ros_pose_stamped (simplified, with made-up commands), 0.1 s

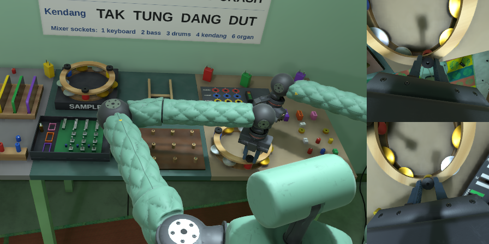R 776 -31 49, -14 15 -98, 72 69 0, 30. L 604 21 46, 0 0 -100, -33 -94 0, 29. Base. Camera -487 271 1166, 74 1 -67, 10 -99 10
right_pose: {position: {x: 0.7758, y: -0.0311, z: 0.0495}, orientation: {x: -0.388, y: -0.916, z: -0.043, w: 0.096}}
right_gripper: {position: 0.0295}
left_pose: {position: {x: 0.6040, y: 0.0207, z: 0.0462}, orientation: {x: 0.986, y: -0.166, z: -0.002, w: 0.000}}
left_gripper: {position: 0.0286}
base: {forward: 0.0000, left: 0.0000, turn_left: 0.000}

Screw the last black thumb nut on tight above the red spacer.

right_pose: {position: {x: 0.7758, y: -0.0312, z: 0.0502}, orientation: {x: -0.388, y: -0.916, z: -0.044, w: 0.096}}
right_gripper: {position: 0.0271}
left_pose: {position: {x: 0.6040, y: 0.0206, z: 0.0459}, orientation: {x: 0.978, y: -0.209, z: -0.002, w: 0.000}}
left_gripper: {position: 0.0000}
